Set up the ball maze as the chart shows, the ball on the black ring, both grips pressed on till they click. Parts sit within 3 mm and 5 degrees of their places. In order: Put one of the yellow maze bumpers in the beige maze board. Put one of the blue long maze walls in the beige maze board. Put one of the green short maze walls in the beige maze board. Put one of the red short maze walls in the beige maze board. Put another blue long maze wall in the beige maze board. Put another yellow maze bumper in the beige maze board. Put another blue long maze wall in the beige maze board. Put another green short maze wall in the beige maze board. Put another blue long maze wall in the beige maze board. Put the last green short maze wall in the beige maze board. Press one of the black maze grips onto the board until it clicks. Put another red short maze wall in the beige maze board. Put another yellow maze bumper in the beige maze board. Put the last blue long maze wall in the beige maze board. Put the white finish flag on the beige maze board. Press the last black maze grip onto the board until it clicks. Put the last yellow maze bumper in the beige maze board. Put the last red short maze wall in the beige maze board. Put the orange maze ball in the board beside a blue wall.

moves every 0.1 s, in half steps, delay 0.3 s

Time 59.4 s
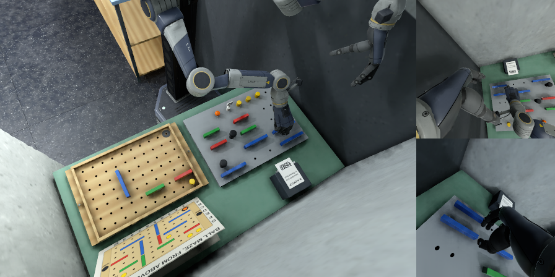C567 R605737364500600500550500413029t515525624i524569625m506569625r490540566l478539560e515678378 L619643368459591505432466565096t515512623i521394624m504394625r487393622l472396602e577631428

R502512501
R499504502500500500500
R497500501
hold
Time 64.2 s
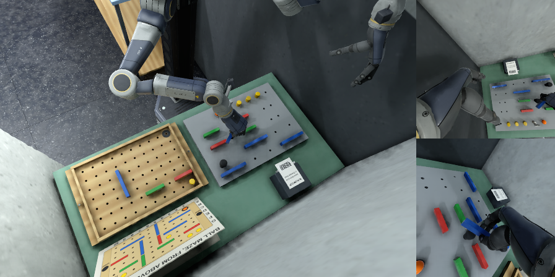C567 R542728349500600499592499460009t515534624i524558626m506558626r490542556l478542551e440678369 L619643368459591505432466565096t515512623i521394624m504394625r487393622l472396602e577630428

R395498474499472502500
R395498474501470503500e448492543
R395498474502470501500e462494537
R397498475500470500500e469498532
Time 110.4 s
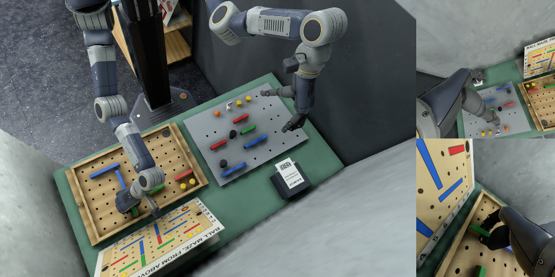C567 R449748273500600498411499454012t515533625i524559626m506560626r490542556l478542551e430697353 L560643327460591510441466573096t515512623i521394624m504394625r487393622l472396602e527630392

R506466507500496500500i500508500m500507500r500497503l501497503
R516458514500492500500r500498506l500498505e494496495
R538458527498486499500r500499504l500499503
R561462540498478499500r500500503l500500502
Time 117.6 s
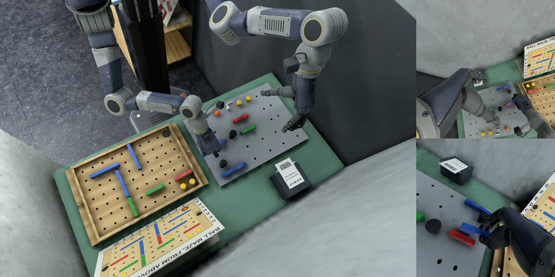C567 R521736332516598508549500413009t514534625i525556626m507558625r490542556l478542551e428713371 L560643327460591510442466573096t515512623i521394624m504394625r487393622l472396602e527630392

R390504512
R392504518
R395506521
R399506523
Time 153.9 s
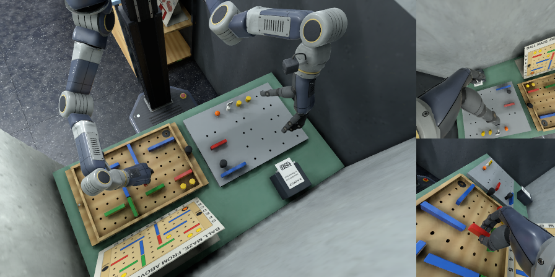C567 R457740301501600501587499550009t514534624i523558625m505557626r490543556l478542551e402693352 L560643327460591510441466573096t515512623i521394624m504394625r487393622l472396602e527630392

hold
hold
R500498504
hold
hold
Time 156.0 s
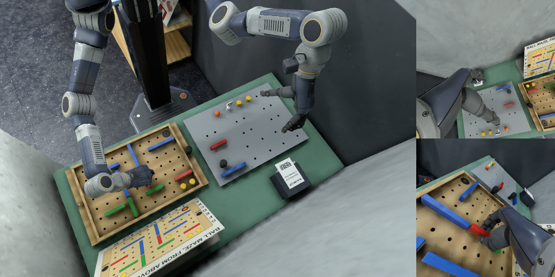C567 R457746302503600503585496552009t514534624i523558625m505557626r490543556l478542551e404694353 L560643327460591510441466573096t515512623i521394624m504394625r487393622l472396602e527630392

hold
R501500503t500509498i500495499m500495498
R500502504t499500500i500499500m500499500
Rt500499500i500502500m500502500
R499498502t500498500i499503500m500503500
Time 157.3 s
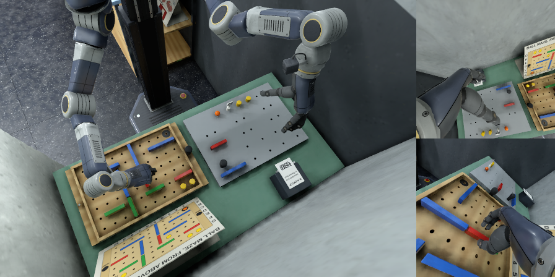C567 R458740302503600502586496552037t515521625i524572626m505573626r490542560l478540554e403694353 L560643327460591510441466573096t515512623i521394624m504394625r487393622l472396602e527630392

R578480574500510500500r500500502e515528520
R581490576500510500500r500500501e522528519
R581496576500512500500e525526518
R582498574500512500500e528524515
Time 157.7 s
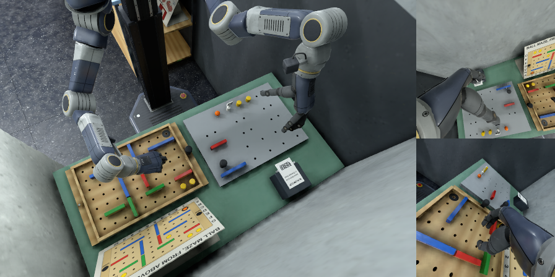C567 R472730314503600502589497546038t515520625i524573626m506574626r490540565l479539559e404699357 L560643327460591510441466573096t515512623i521394624m504394625r487393622l472396602e527630392

R580498575500512500500e530520512
R580498575500512500500
R580500575500510500500
R580500575500510500500
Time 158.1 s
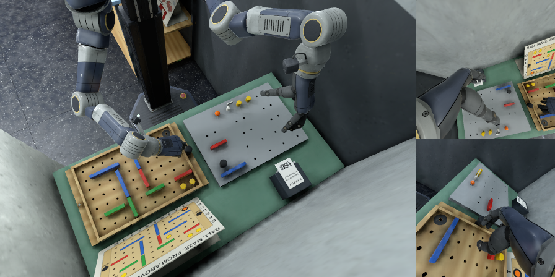C567 R490729330502600501592498538038t515520625i524573626m506574626r490540566l479539559e409704361 L560643327460591510442466573096t515512623i521394624m504394625r487393622l472396602e527630392

R581498576498512499500
R581498576498512499500
R580500575500510500500e549494494
R580500573500510500500e554490492
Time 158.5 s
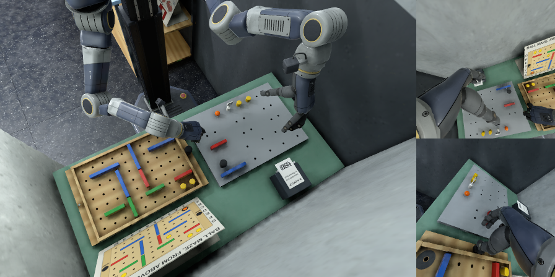C567 R507729346501600501595498530038t515520625i524573626m506574626r490540566l479539559e418707362 L560643327460591510441466573096t515512623i521394624m504394625r487393622l472396602e527630392

R579498572500512500500e560490495
R580498575498512499500
R580498573498512499500
R580498575500512500500
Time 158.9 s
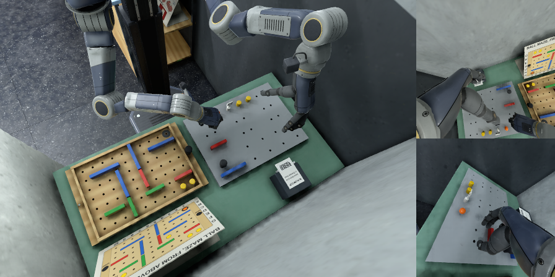C567 R525729362501600501598499522038t515520625i524573626m506574626r490540566l479539559e430705361 L560643327460591510441466573096t515512623i521394624m504394625r487393622l472396602e527630392

R579498572500512500500
R579500572499512497500
R579502572499512497500e578472521
R579506572500510500500
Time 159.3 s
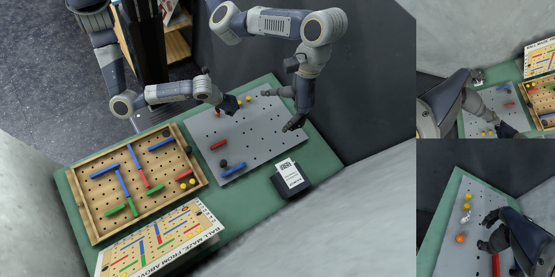C567 R543729379500600500599500513038t515520625i524573626m506574626r490540566l479539559e447702363 L560643327460591510442466573096t515512623i521394624m504394625r487393622l472396602e527630392

R578516570500510500500
R571526565500510500500
R552536549498508499500
R530542530499506497500
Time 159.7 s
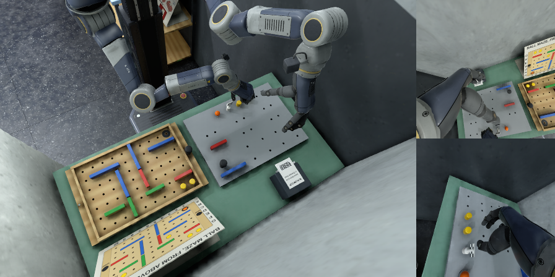C567 R561730394499600500600501505038t515520625i524573626m506574626r490540566l479539559e464696370 L560643327460591510442466573096t515512623i521394624m504394625r487393622l472396602e527630392

R514536513
R503526504
R498514499
R496506500500500500500
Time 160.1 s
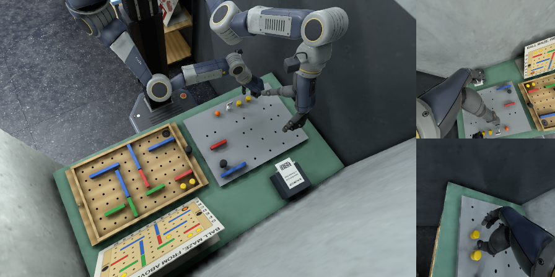C567 R571739404500600500600500500038t515520625i524573626m506574626r490540566l479539559e471694377 L561643327460591510442466574096t515512623i521394624m504394625r487393622l472396602e527630392

hold
hold
hold
hold
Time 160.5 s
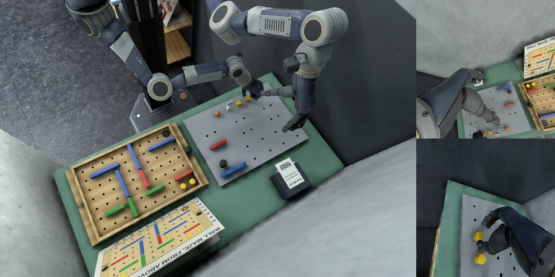C567 R571741404500600500600500500038t515520625i524573626m506574626r490540566l479539559e471695378 L561643327460591510442466573096t515512623i521394624m504394625r487393622l472396602e527630392

hold
hold
hold
R496498498
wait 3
R497514501t500506500i500494500m500494500
R496530500
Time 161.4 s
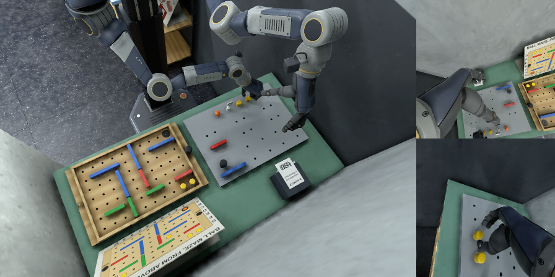C567 R571741404500600500600500500038t515520625i524573626m506574626r490540566l479539559e471695377 L561643327460591510442466573096t515512623i521394624m504394625r487393622l472396602e527630392

R496530500t500506500i500494500m500494500
R498522499t500505500i500494500m500494500
R497514501t500505500i500494500m500494500
R497508501t500505500i500494500m500494500
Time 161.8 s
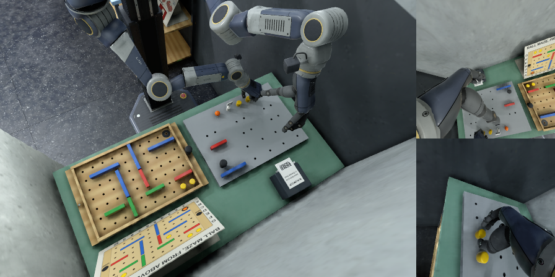C567 R571746403500600500600500500027t515526625i524568626m506568626r490540566l479539559e470697378 L561643327460591510442466573096t515512623i521394624m504394625r487393622l472396602e527630392

Rt500505500i500494500m500493500
Rt500503499i500498499m500498499
Rt501508498i499497499m500497498r500500499l500501499
Rt501513496i499495498m500495497r500500497l501500497
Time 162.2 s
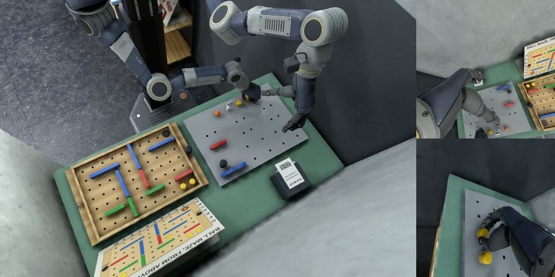C567 R571748403500600500600500500017t515529625i524562626m506562627r490540566l479539559e470697379 L561643327460591510442466573096t515512623i521394624m504394625r487393622l472396602e527630392

Rt501513496i499494498m499494497
R499492502t501514496i499492498m499493497r500500497l501500497
R499484502t501513496r500500497l501500497
R497472501e503490488
R493462497500502500500r500500497l500500498
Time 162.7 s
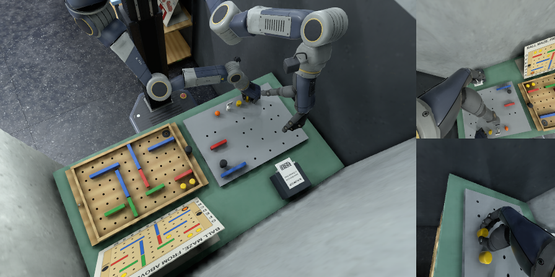C567 R571748403500600500600500500016t515531624i524562626m506562625r490540563l479539556e470697379 L561643327460591510442466573096t515512623i521394624m504394625r487393622l472396602e527630392

R483452485500508500500
R472446471500514500500r500501497l500501498
R455452455500520500500
R441460441500528500500
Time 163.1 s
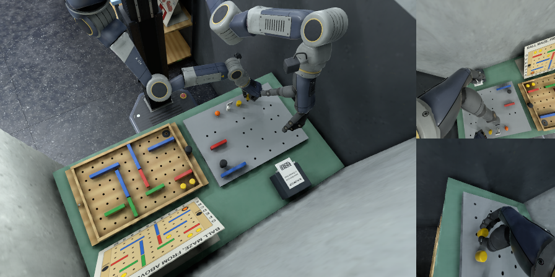C567 R570740402500600500600500497015t515531624i524561626m506562625r490540560l479539554e469696376 L561643327460591510442466573096t515512623i521394624m504394625r487393622l472396602e527630392

R431470430500534500500r500501498l500501499
R427478426499536502500e444522474
R424486422499536502500e442522477
R422490421499536502500r499502499l500501499e440524487
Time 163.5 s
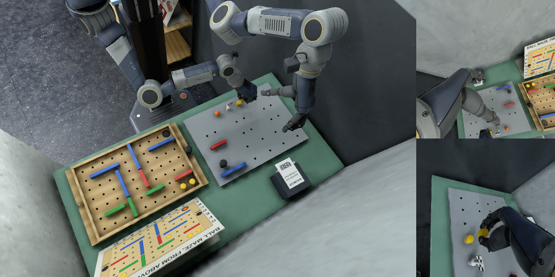C567 R558732390501600500597499477015t515531624i524561626m506562625r490541558l479540552e460700370 L561643327459591510442466573096t515512623i521394624m504394625r487393622l472396602e527630392

R422492421499536502500e441524494
R422496421499538502500e445522499
R424500422499538502500
R425500420499538502500
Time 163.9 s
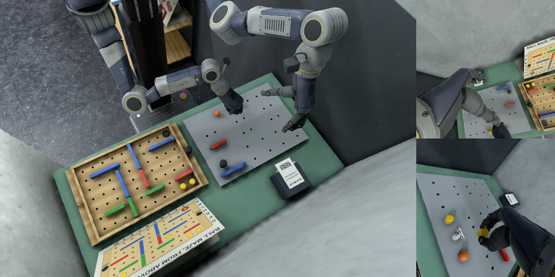C567 R542729372501600500588499452015t515531624i524561626m506562625r490542556l478541551e446705367 L560643327460591510442466573096t515512623i521394624m504394625r487393622l472396602e527630392

R423500419499538502500
R422500421499538502500
R424500422499536502500e459510507
R424500422500536500500e463508504
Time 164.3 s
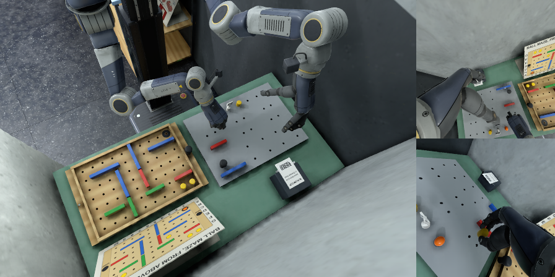C567 R525729355500600500570500429015t515531624i524561626m506562625r490543556l478542551e435711369 L560643327460591510442466573096t515512623i521394624m504394625r487393622l472396602e527630392

R424500422500538500500e467506504
R426500423499538502500
R425498420499536502500
R424500422500536500500
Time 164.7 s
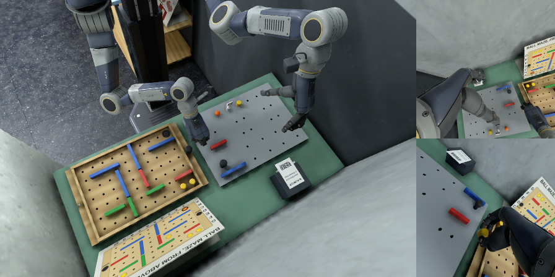C567 R508729337501600500547500412015t515531624i524561626m506562625r490543556l478542551e426713371 L560643327460591510442466573096t515512623i521394624m504394625r487393622l472396602e527630392

R424498422500538500500
R426498423499538502500
R426498423499536502500e484490482
R426500423499536502500t500512497i498492497e483486479
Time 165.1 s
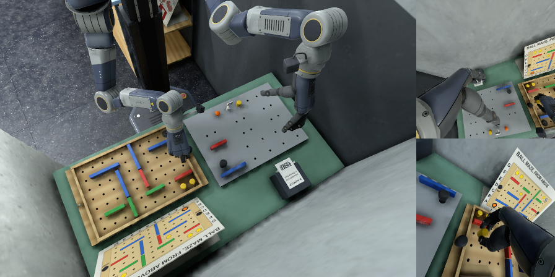C567 R492729319501600501521500402015t515531624i524561626m506562625r490543556l478542551e421714372 L560643327460591510442466573096t515512623i521394624m504394625r487393622l472396602e527630392

R424498422500538500500e488486479
R426498423498538499500e493484477
R426498423497536501500
R426498423499536502500
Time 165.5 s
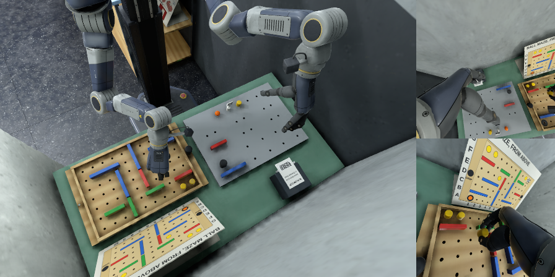C567 R475729302500600501493501400015t514531624i524561625m506561625r490543556l478542551e418711369 L560643327460591510441466573096t515512623i521394624m504394625r487393622l472396602e527630392

R424502422500538500500t502513496m501495498
R426504423498538499500
R425506425497536501500
R427510426499536502500e500460458
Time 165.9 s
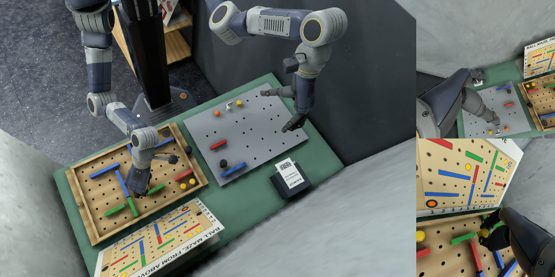C567 R459729284500600501465501406015t514530625i524560625m506561625r490543556l478542551e417707363 L560643327460591510441466573096t515512623i521394624m504394625r487393622l472396602e527630392

R428516427499536502500
R431522430497534501500
R449530445498526499500
R464532463498518499500
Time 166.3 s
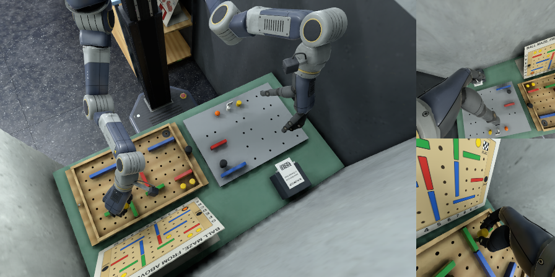C567 R442732267500600501441501420016t514530624i524560625m507561625r490543556l478542551e418699354 L560643327460591510441466573096t515512623i521394624m504394625r487393622l472396602e527630392

R482528483497510501500
R495522496
R499512502
hold
